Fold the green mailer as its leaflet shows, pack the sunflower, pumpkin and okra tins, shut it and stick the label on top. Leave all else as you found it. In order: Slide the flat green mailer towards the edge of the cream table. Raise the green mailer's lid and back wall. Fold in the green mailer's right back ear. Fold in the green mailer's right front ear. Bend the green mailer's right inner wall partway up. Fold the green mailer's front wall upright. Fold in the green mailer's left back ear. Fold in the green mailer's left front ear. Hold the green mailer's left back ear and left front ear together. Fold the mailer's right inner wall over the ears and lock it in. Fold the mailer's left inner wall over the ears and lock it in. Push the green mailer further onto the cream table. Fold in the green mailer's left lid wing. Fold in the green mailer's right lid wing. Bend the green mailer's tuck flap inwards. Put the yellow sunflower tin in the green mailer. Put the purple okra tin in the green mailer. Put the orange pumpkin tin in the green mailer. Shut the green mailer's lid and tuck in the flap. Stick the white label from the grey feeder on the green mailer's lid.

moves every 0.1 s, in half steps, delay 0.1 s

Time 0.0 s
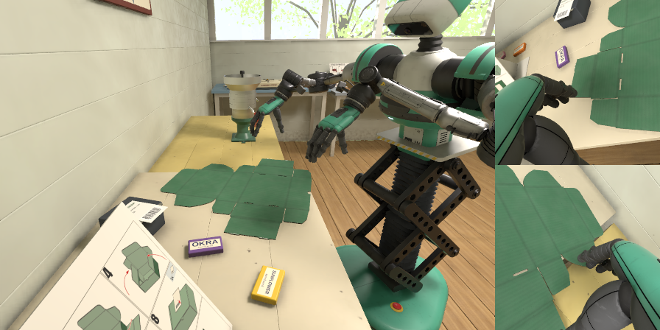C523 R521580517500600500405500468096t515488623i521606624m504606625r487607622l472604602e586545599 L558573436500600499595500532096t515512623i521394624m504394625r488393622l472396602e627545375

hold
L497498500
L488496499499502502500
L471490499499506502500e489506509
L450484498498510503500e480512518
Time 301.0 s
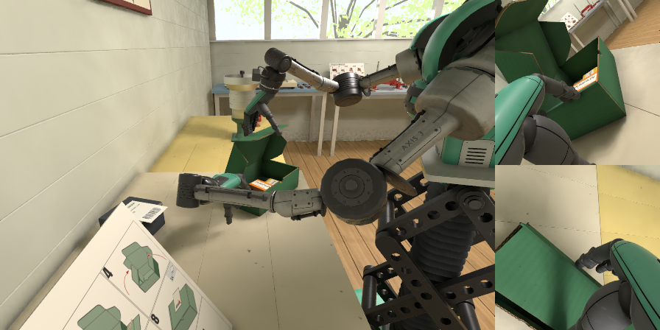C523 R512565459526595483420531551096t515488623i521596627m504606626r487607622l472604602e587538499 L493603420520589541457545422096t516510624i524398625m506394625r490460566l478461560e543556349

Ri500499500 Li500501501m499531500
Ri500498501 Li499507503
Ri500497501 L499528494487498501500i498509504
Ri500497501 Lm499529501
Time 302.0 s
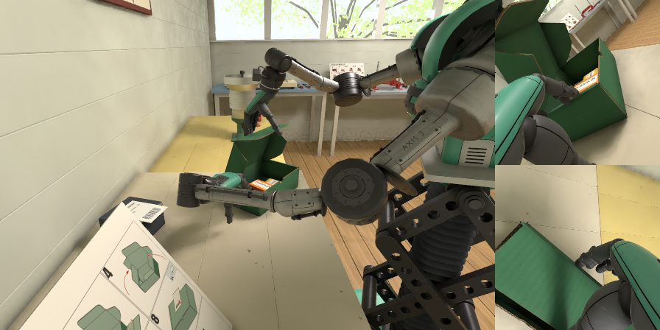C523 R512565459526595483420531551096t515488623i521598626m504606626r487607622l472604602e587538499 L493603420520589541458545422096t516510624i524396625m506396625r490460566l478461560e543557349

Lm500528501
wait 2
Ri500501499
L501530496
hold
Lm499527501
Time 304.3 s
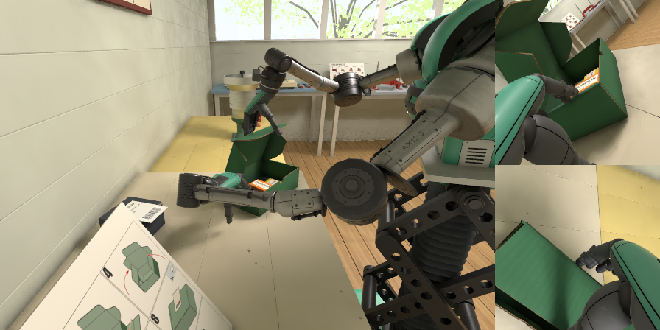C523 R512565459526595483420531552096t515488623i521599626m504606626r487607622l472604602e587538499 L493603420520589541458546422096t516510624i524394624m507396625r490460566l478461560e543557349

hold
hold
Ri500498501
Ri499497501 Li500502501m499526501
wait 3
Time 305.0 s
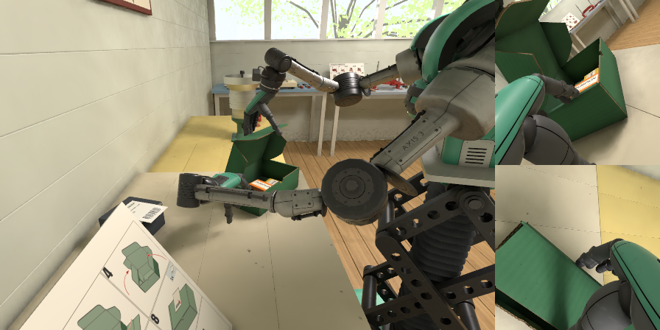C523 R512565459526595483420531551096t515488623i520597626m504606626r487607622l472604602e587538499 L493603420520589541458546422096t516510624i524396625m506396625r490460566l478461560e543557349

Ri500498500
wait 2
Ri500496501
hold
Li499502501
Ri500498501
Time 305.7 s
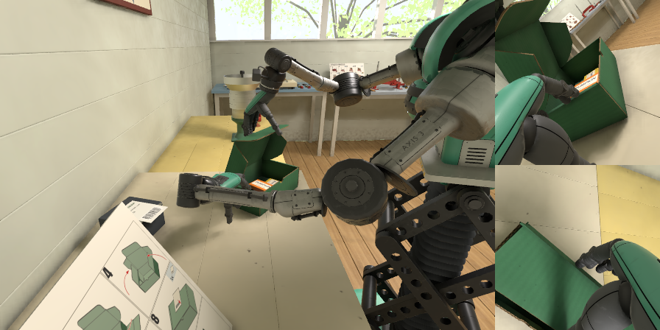C523 R512565459526595483420531551096t515488623i520596627m504606626r487607622l472604602e587538499 L493603420520589541458546422096t516510624i524396625m506396625r490460566l478461560e543557349

hold
Ri501501500 Li500502501
R498500506500494497500t500509501i501503499m500496499r500496500l500497502 L501526496m499526501
R506494522501480488500t500515502i500505499m500490500r500490500l500493504 L501518496
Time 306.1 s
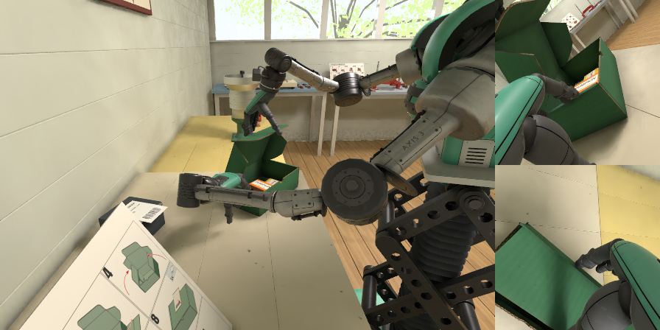C523 R512565459526595483420531551096t515488623i521596627m504606626r487607622l472604602e587538499 L493603420520589541458546422096t516510624i523397625m506396625r490460566l478461560e543557349

R513490537501470481500t500508501i500505499m500489500r500488500l500491505 L500508497
R517486542501466481500t500503500m500489500r500489500l500491504 L498500496
R520486541501466481500t500508501i500491502m500501500r500498500l500499501e505476524 L496494492i501500500
R521486540501466481500t500525501i499485503m500499501e503462530 L493492485m499520499
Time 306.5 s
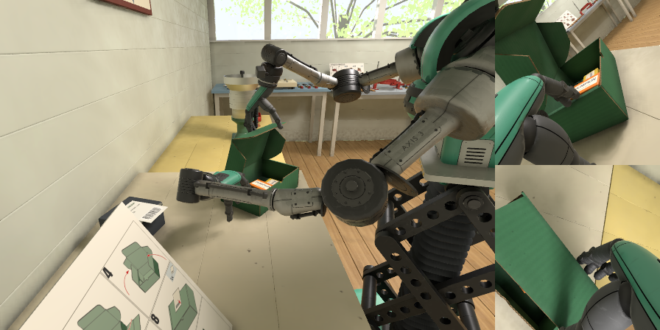C523 R515563467539592491415540534085t516498624i521602625m504594625r488593622l472594607e587536502 L493602420519590538458543420089t516510624i523398626m506412627r490460566l478461560e543556348

R520488537500464483500t500539498i499480503m500496501e507452535 L489482487i500498500m501485500
R517494535494466491500t500538497m500494500e517468535 L487480488497498500500m501477500
R514502532488468499500i500480501m500494499l500501500e527492532 L487480493499494502500m501480499
R511508530485468507500m500494499r500499500 L490482500499490502500m500490498
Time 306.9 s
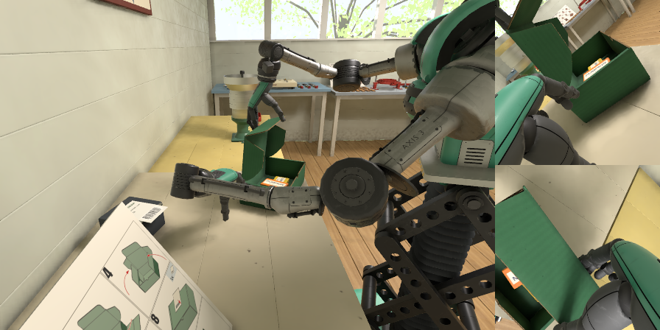C523 R519560474547588501412547511077t515505626i521599626m504595626r488595622l472595607e589528509 L491599417518591536459541419094t516510624i524398625m506402627r490460566l478461560e542555346

R507512527482466512500i500478501m500492500l500499500 L491482506497486500500m500496499
R507512525479466512500t502530495i499475501m500489500r500497500l500498501 L490482510498484499500
R506510526479468512500i499475500m500488500r500496500l500497501 L490480510500484500500
R506508526481468513500t502525495i499479500r500494500l500496502 L492480511499484502500
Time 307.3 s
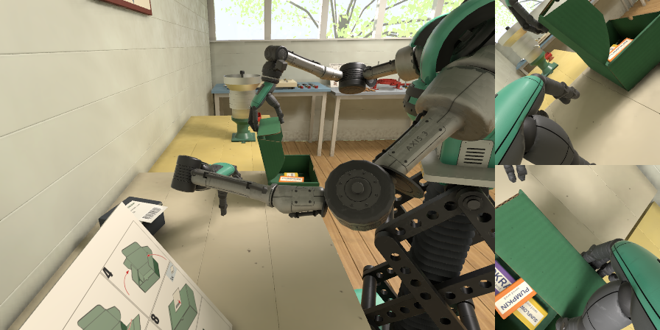C523 R520563480539592500409539483067t515512626i521596626m504592625r488593622l472594607e597531516 L489595419515592537467540414096t516510624i523398626m506396625r490460566l478461560e543555343

R506506526481470513500t501516497i499485500m500495500 L492480511497484500500
R505508524481472513500t501509498i499491500m500499500e529524508 L492480511497484500500
R503510520478478514500t501503499i499494500m501500500e528526506 L490480510499484502500
R502516511472488514500t501500500i500496500m501501500 L492482511500486500500
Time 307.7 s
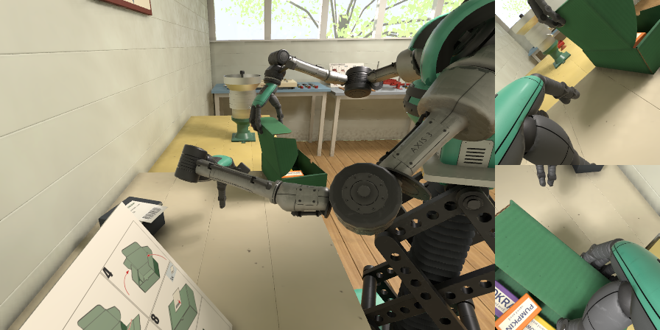C523 R521565485530595494412525459065t514512624i521593626m504591625r488588622l472591609e604535519 L486591421510593537477538410096t516510624i523398626m506396625r490460566l478461560e544555341

R498518506469498515500t500499500i500497500 L495484511500488500500
R498524503466506513500t499499500i500499500m500502500 L500490510500492500500
R496524499465508514500t499503500i500496500m500497500r500496500l500496500 L506496509500494500500
R495526496464510516500t500502500i500497500l500498500 L510500507
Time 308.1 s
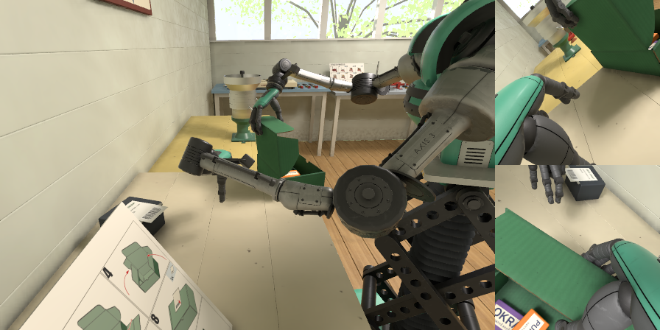C523 R520568486520594473411505455068t515509624i521591625m504592625r488588622l472591609e611541520 L486588424507593537484538409096t516510624i523398626m506396625r490460566l478461560e545556340

R498528496463510513500t500502500m500497500 L513502507
R498530496463510513500l500499500 L513504507
R496534495462510512500t499502500i500501500m500501500 L511504508
R496538495462512512500t498502500 L510504510
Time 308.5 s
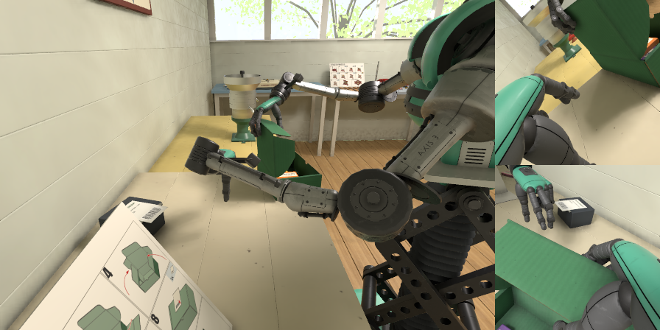C523 R519571484506586449409483461066t517507624i521588625m505588625r488584622l473589608e618548518 L488588425506593537485538409096t516510624i523398626m506396625r490460566l478461560e546557339

R497538493466516510500l500498501 L509502509
R503544490474524501500
R505546486477526494500
R504546488l500499500 L496504505
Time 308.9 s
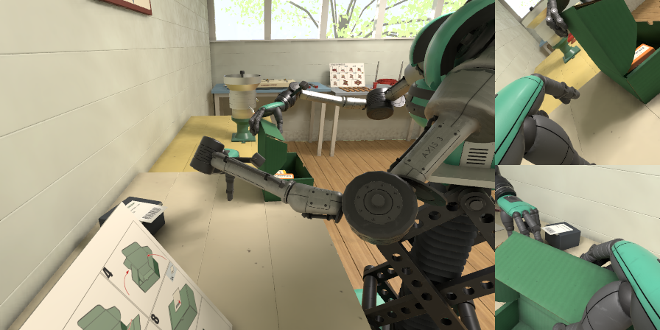C523 R517571482488578439409467476070t516505624i521589625m504589625r488584622l473587609e625555515 L491588426506593537485538409096t516510624i523398626m506396625r490460566l478461560e547557339

hold
hold
hold
Rr501500500
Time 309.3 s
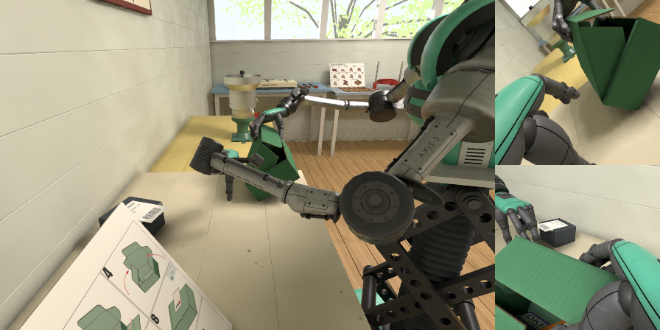C523 R517576482488576437407469481071t516504624i521591625m504590625r487586622l473587609e628557515 L490589426506593537485538409096t516510624i523398626m506396625r490460566l478461560e547558338

hold
hold
Rr499500500
hold
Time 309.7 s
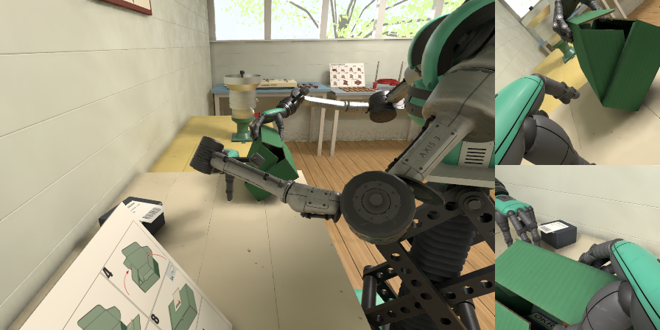C523 R518575482488575435407469482072t516504624i521591625m504590625r488586622l473587609e628557514 L490588426506593537485538409096t516510624i523398626m506396625r490460566l478461560e547557338

L500500500
hold
hold
R505508496498500503500 L514502501500498500500
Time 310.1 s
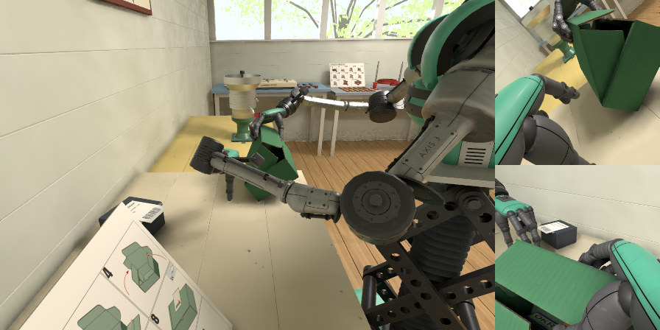C523 R518575482488575435407469482072t516504624i521591625m504590625r487587622l473587609e628557514 L490588426506593537485538409096t516510624i523398626m506396625r490460566l478461560e547557338

R513506499500500510500 L534504500
R522508501498500516500 L546504498500496500500
R530510499497500518500 L550504499502496501500
R536516499498500520500 L550506499502496501500e530502462
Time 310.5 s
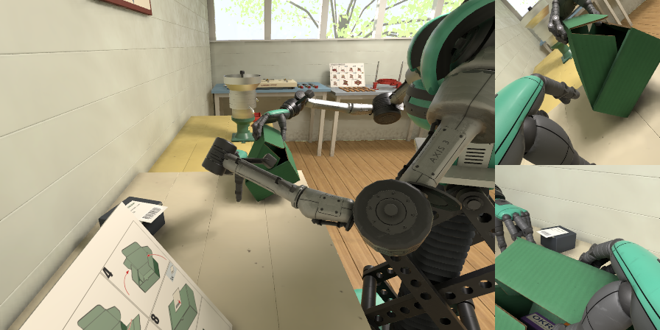C523 R520576482481574436410461481071t517505624i521591625m504590625r487586622l473587609e632559514 L497589426505593537487538408096t516510624i523398626m506396625r490460566l478461560e551559334

R536518499496500522500 L547506500501496498500
R534520500496500522500 L547506500501496498500
R534522497498500520500e543518474 L547506500501496498500
R531524498498498520500e540518472 L547504500500496500500
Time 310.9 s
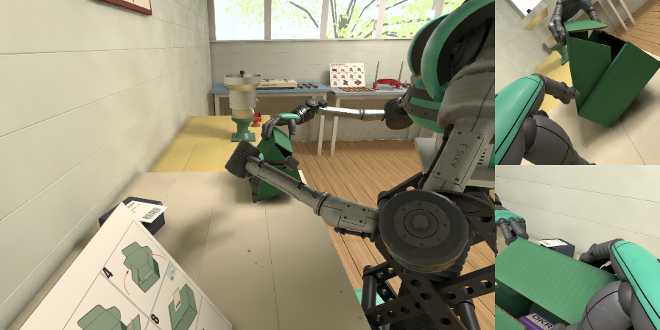C523 R527578482468570436418446481071t517504624i521591625m504590625r487586622l473587609e643563510 L508590426504592539490539408096t516510624i523398626m506396625r490460566l478461560e557559327

R531522495498498520500 L547504500500496500500
R528522496498498520500 L548506498500496500500
R528518496499498519500r501500500 L548504498503496500500
R524518498497498518500 L548504498503496500500
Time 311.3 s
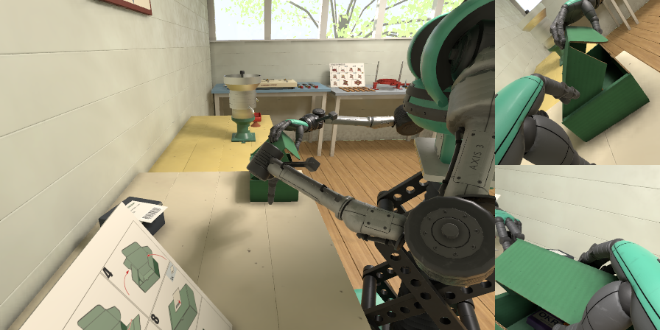C523 R533583482458565436427434480072t517504624i521592625m504591625r487587622l473587609e650566504 L518591425503592539493539408096t516510624i523398626m506396625r490460566l478461560e563559321

R524518498498500516500 L550506499501496498500
R521516498498500516500 L550506499500496500500
R518516498499500514500 L550504499500496500500
R516516499499500514500 L548504498500496500500
